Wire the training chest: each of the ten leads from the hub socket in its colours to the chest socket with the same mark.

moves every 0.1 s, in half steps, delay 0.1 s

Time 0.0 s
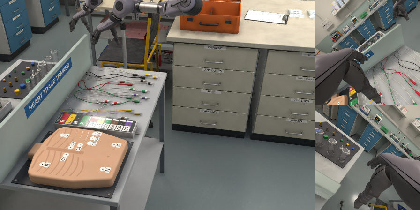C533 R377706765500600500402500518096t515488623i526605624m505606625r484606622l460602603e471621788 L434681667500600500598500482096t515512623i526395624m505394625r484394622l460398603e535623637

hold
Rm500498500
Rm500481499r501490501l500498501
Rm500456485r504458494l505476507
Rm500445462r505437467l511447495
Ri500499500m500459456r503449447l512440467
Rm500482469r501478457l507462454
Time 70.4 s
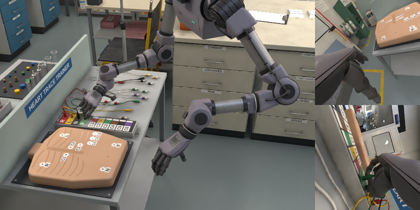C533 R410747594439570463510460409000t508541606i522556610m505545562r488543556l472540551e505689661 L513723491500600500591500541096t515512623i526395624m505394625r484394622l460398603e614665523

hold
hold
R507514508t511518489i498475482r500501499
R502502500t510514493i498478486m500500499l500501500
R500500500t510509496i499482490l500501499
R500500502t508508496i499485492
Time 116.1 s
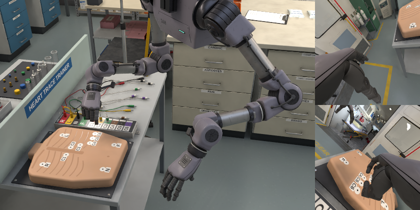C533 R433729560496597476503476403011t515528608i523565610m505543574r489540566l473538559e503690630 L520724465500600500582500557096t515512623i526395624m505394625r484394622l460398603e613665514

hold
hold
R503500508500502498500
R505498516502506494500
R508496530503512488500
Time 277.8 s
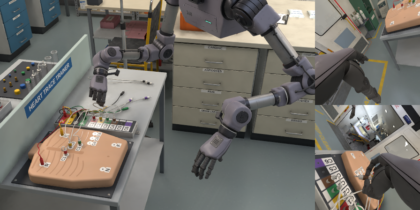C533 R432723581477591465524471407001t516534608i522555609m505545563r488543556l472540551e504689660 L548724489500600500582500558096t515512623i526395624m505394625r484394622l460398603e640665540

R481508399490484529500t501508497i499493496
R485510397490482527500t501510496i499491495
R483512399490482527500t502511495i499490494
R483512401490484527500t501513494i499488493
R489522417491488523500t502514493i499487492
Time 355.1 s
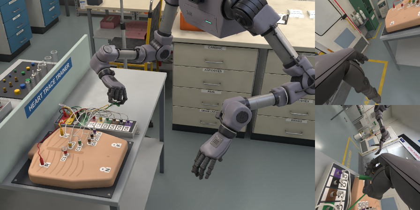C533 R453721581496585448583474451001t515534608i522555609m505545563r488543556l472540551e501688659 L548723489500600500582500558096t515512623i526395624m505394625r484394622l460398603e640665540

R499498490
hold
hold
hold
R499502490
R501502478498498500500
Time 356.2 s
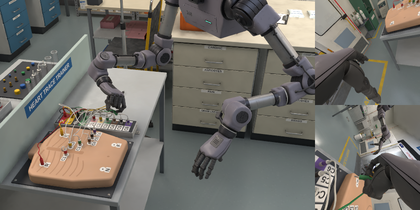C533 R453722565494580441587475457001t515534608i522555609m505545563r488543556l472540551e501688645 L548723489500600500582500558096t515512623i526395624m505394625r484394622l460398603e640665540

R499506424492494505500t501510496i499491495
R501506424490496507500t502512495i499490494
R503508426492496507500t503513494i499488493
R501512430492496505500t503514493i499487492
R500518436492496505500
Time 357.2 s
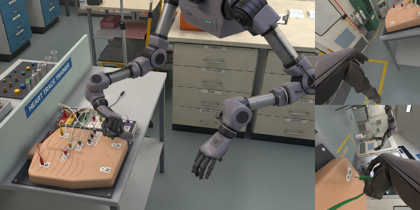C533 R453732537493573432591477466000t514535608i522555609m505545563r488543556l472540551e495679620 L548723489500600500582500558096t515512623i526395624m505394625r484394622l460398603e640665540

hold
hold
hold
R502506500
R502512500
R504514496
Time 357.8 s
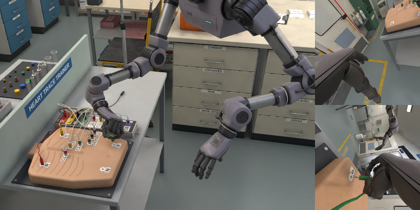C533 R453734537493573432591477466001t514534608i522555610m505545563r488543556l472540551e494679620 L548723489500600500582500558096t515512623i526395624m505394625r484394622l460398603e640665540

R503512492
R503510492
R502508494
R500504502
R501500508
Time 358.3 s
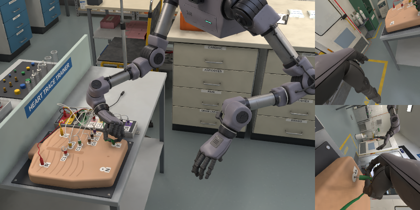C533 R453737536493573432591477466001t514534609i522555610m505545563r488543556l472540551e493678619 L548723489500600500582500558096t515512623i526395624m505394625r484394622l460398603e640665540

R501500514
R503502516
R503502516
R503504516t503509496i500492495
R501504512t503510496i499491495
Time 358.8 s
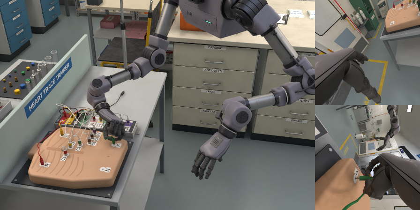C533 R454737538493573432591477466001t513534608i522555610m505545563r488543556l472540551e495680621 L548723489500600500582500558096t515512623i526395624m505394625r484394622l460398603e640665540

Rt503511495i499489494
Rt504513494i499488493
Rt504514493i499487492
Rt505518491i499484489
R500506504t506525484i498477482m500500501l500500501
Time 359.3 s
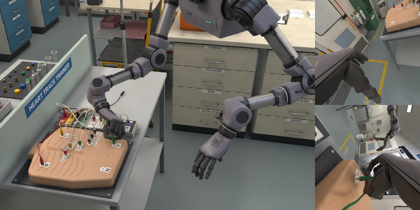C533 R454737540493573432591477466001t513535609i522555610m505545563r488543556l472540551e495680622 L548723489500600500582500558096t515512623i526395624m505394625r484394622l460398603e640665540

R498510504500500498500t507527482i498475479
R498516506500500494500t507528482
R496522506499500490500
R495524508497500488500i498474478m500500499l500500499
R493526509499500488500
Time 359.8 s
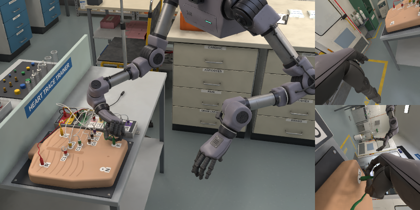C533 R454739540496573431590473466000t510537608i522556611m505545563r488543556l472540551e492679622 L548723489500600500582500558096t515512623i526395624m505394625r484394622l460398603e640665540

R493526511501500492500
R495522510502500496500
R497516510
R499516512
R499516514
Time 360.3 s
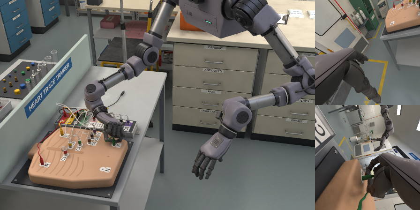C533 R453741540502571430588466467000t508540606i522558611m505545562r488543556l472540550e486676622 L548723489500600500582500558096t515512623i526395624m505394625r484394622l460398603e640665540

hold
R497516514
hold
R497516512
hold
R497516512
hold
Rt511520486i498472479
R498508506t510516490i498476483r500501499l500501500
R500500502t509512494i498480488m500501499
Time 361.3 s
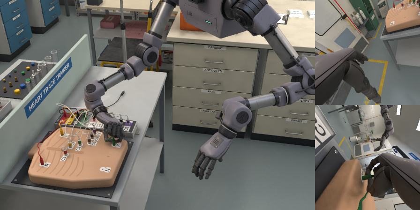C533 R453742540502571430588465467000t508541606i522558611m505545562r488543556l472540550e486676622 L548723489500600500582500558096t515512623i526395624m505394625r484394622l460398603e640665540

R498498500t509508496i499484491
R498498500t507506497i499486493
Rt506503498i499491495m500499503r500499502l500499502
Rt505496500i500500497m500498507r500499505l500499504
Rt504491501i501507498m500498511r500498508l501498506
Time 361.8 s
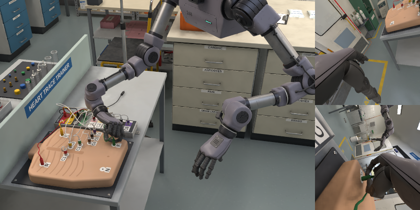C533 R453741540502572431588466467000t509538608i522557611m505545562r488543555l472541551e487677622 L548723489500600500582500558096t515512623i526395624m505394625r484394622l460398603e640665540

Rt504491502i501508499
Rt504492501i501507500m500500506r500499505l500499504
Rt503494500i500503500r500499504l500499503
Rt503496499i500500501m500501503r500499503
Ri500499501
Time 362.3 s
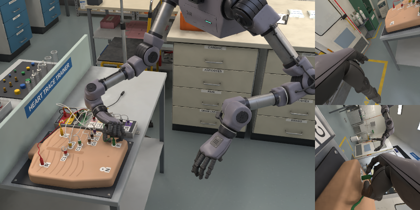C533 R453741541501572431588467467011t516528609i523565609m505543573r489541565l473538558e487677622 L548723489500600500582500558096t515512623i526395624m505394625r484394622l460398603e640665540

R502496502500500504500i500499500
R503490510501500508500t500498501i500500499
R507478522503500516500t499498501
R506468538505500520500t499500501i500501500
R508452554511502515500t499502500m500499499
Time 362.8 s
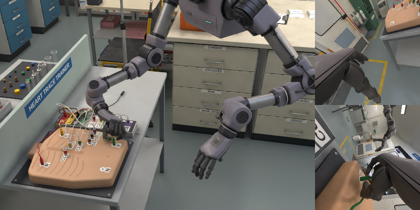C533 R453739543497573431590472467014t517526608i522564609m505544575r489540566l473538559e493680624 L548723489500600500582500558096t515512623i526395624m505394625r484394622l460398603e640665540

R504444568514502507500t499502500
R501442584518502501500
R498452594522502495500
R497468600524504492500t500501500
R495484607524504492500
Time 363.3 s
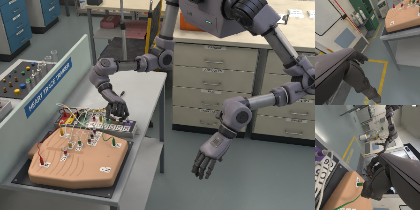C533 R454725562491581442591483462012t516527609i523565609m505543574r489540566l473538559e504687637 L548723489500600500582500558096t515512623i526395624m505394625r484394622l460398603e640665540

R493494609522502493500
R491498611522502493500
R491500611522504493500
R493502607522504493500
R493506607522502493500
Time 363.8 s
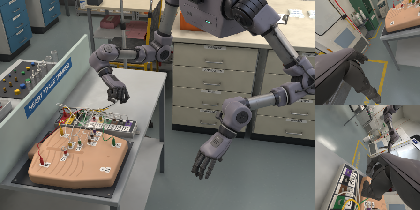C533 R453723592494592460588486455011t516528609i523565609m505543574r489540566l473538559e500688660 L548723489500600500582500558096t515512623i526395624m505394625r484394622l460398603e640664540

R491508607522502493500
R489514605524504492500
R487524605524504492500
R486534599523504490500
R486540597526504492500
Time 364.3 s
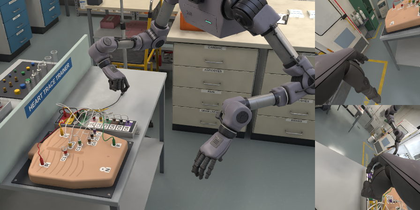C533 R451727621500598480586490450011t516528609i523565610m505543574r489540566l473538559e494681684 L548723489500600500582500558096t515512623i526395624m505394625r484394622l460398603e640665540

R484546597528504492500
R482548595528504492500
R484544585524504492500
R486536569520502495500
R491528551516502497500
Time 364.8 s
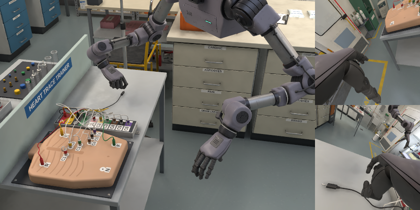C533 R447738646507600502583495445011t516528609i523565610m505543574r489540566l473538559e490676692 L548723489500600500582500558096t515512623i526395624m505394625r484394622l460398603e640665540

R494516530510502499500
R497508514506500500500
R500502504
hold
hold
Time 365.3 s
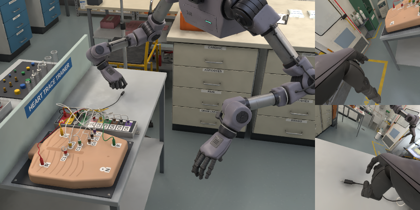C533 R445742654509599510583498444011t516528609i523565610m505543574r489540566l473538559e489676692 L548723489500600500582500558096t515512623i526395624m505394625r484394622l460398603e640665540

R500500502
R500500504 B500500501
R500500506500502500500 B501501503
R503500510 B501501505
R503500514500504500500 B500502508
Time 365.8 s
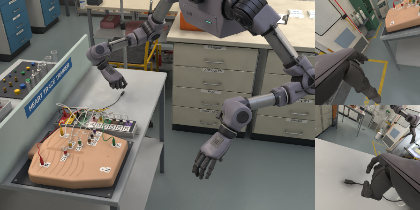C533 R445742655509599510583498444011t516528609i523565610m505543574r489540566l473538559e489676692 L548724489500600500581500558096t515512623i526395624m505394625r484394622l460398603e640665540

R503500520500504500500 B500502510
R506502526500506500500 B501502512
R506500528500506500500 B501502514
R506498532500506500500 B501503515
R508500534498506500500 B501504517
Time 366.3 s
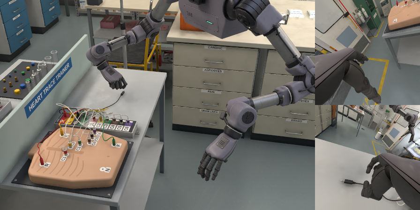C533 R445742655509599511583499444011t516528609i523565610m505543574r489540566l473538559e487672695 L553723488500600500579500561096t515512623i526395624m505394625r484394622l460398603e643665542

R508502538498508500500 B501504519
R509500540500508500500 B501504520
R509500544500508500500 B501504521
R509500544500508500500 B501505522
R509500548500510500500 B501505524
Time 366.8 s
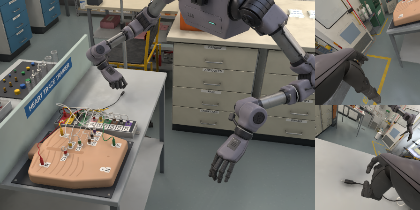C533 R445743655509599510583498444011t516528609i523565610m505543574r489540566l473538559e482664699 L563723486500600500575500566096t515512623i526395624m505394625r484394622l460398603e649665546

R511500547500510500500 B501505524
R511500549500510500500 B501505525
R511498549500510500500 B501505525
R511500547500510498500 B501505525
R511500549500510500500 B501505525
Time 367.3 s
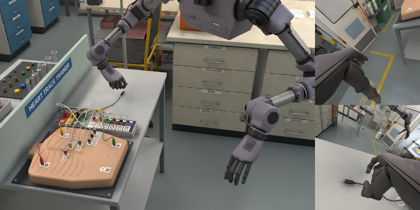C533 R446742655509599511583499444011t516528609i523565610m505543574r489540566l473538559e474651700 L576723484500600500569500573096t515512623i526395624m505394625r484394622l460398603e656664552

R511500547500510500500 B501505524
R509498546500510500500 B501504523
R509500544498508500500 B501504522
R509500544500508500500 B501504521
R509500542500508500500 B501504520
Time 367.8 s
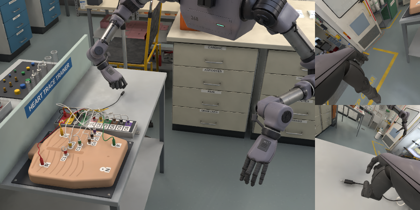C533 R445742655509599510583499444011t516528609i523565610m505543574r489540566l473538559e463638696 L588723484500600500562500579096t515512623i526395624m505394625r484394622l460398603e662664558

R508500538500508500500 B501504519
R506500534500508498500 B501504518
R506500530500506498500 B501503516
R506500528500504500500 B501503514
R504498526500504500500 B500503512
